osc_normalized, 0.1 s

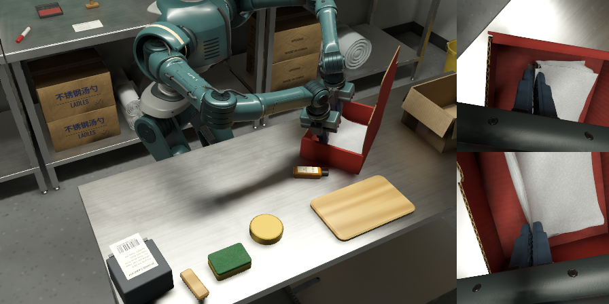R 534 -77 52, 15 29 -95, 99 0 16, 3. L 528 86 52, 16 21 -96, 99 -6 15, 4. Base. Camera 794 -1239 994, -35 67 -65, 89 46 0

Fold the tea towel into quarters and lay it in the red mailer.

[-0.009, -0.001, -0.024, -0.002, 0.026, 0.001, 0.91, -0.010, -0.002, -0.023, 0.000, 0.013, -0.008, 0.90, 0.000, 0.000, 0.000]
